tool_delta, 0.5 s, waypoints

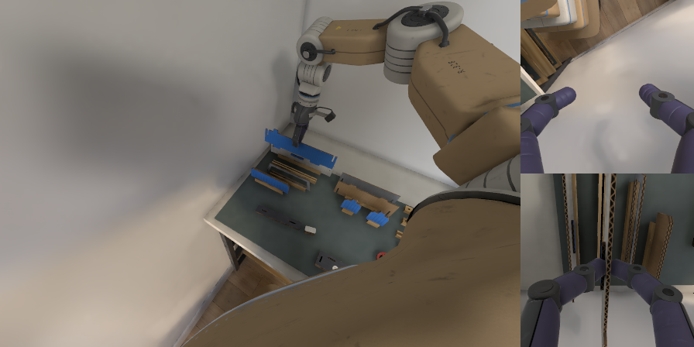R 129 481 516, -4 100 -6, -51 -8 -86, 0, tips 0 -8 146, 0 8 147. L -339 147 -91, -1 100 0, -87 -1 -49, 60, tips 0 39 146, 0 -38 146. Base. Head -31 52. Camera 650, 0 78 62, 100 0 0

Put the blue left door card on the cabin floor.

R501501489500501500500t500507497i500490495 L500500500500500500501t500500500i500500500 B500500500
